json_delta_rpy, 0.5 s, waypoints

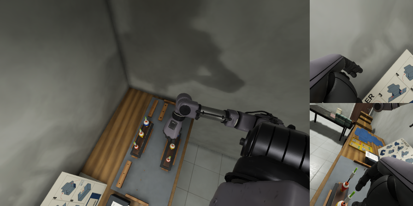R 238 -287 234, -12 3 -99, -4 100 4, 10, tips 15 29 124, 22 64 126, 5 43 74, -11 40 66, -27 37 59. L 449 341 396, 0 0 -100, -100 0 0, 96, tips 15 12 123, 26 -105 124, 5 -106 125, -16 -106 122, -40 -102 103. Base. Head -54 60. Camera 199 -54 987, 29 -40 -87, -81 -58 0

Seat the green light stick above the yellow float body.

{"right": {"position": {"x": 0.5, "y": 4.6, "z": -4.5}, "rotation": {"roll": -1.2, "pitch": -0.3, "yaw": 0.8}, "grip": 0.10, "thumb": {"thumb_x": 0.1, "thumb_y": -0.2, "thumb_z": 0.0}, "index": {"index_x": -0.3, "index_y": 0.1, "index_z": 0.0}, "middle": {"middle_x": 0.0, "middle_y": 0.0, "middle_z": -0.5}, "ring": {"ring_x": 0.0, "ring_y": 0.0, "ring_z": 0.1}, "little": {"little_x": 0.0, "little_y": 0.0, "little_z": 0.1}}, "left": {"position": {"x": 0.0, "y": -0.6, "z": 0.0}, "rotation": {"roll": -0.1, "pitch": 0.0, "yaw": 0.0}, "thumb": {"thumb_x": 0.0, "thumb_y": -0.1, "thumb_z": 0.0}, "index": {"index_x": 0.0, "index_y": 0.1, "index_z": 0.0}, "middle": {"middle_x": 0.0, "middle_y": 0.1, "middle_z": 0.0}}, "base": {"forward": 0.0, "left": 0.1, "turn_left": 0.0}}
